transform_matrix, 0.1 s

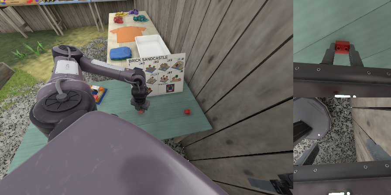R 315 -267 285, 0 0 -100, 70 -71 0, 110. L 327 274 49, 0 0 -100, 29 -96 0, 30. Base. Head 39 55. Camera 110 45 660, 44 36 -82, 63 -78 0
right matrix: 0.710 0.704 0.001 0.315 0.704 -0.710 0.002 -0.267 0.002 -0.001 -1.000 0.285; gripper: 0.110
left matrix: 0.956 0.294 -0.003 0.327 0.294 -0.956 -0.001 0.274 -0.004 0.000 -1.000 0.049; gripper: 0.030
base: 0.000 0.000 0.000
head: 0.684 0.967

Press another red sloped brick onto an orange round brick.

right matrix: 0.710 0.704 0.001 0.315 0.704 -0.710 0.000 -0.266 0.001 0.001 -1.000 0.286
left matrix: 0.823 0.568 -0.004 0.317 0.568 -0.823 -0.003 0.343 -0.004 0.000 -1.000 0.057; gripper: 0.000
head: 0.682 0.967
